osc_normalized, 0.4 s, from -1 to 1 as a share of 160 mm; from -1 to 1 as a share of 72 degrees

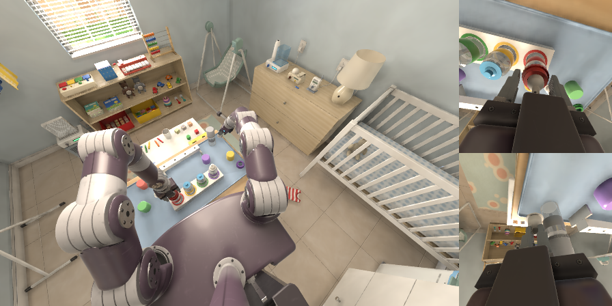R 624 -323 110, 41 31 -86, -60 80 1, 12. L 358 103 140, 1 0 -100, -18 98 0, 61. Base. Camera 1 -38 941, 45 -26 -85, -50 -87 0

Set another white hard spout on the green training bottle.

[-0.042, 0.045, 0.533, -0.003, 0.000, 0.084, 0.80, 0.030, 0.040, 0.287, 0.001, 0.000, 0.024, -0.31, 0.000, 0.000, 0.000]
